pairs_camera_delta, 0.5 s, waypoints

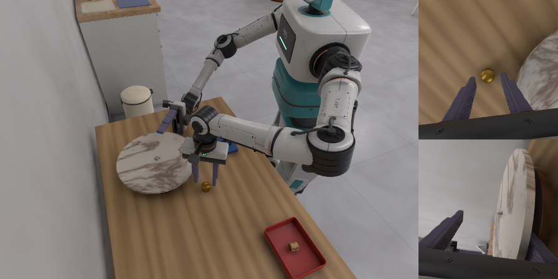R -166 8 926, -32 67 -67, 0 71 70, 100. L -12 132 850, -1 71 71, -98 -14 13, 50. Base. Camera 746, 0 -71 -71

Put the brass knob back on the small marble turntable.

R: position x=+8 y=-19 z=+17 rotation rx=-0.2 ry=-0.1 rz=+0.2 grip=+1 | L: position x=+1 y=+21 z=+21 | base forward=+0 left=+0 turn_left=+0.0
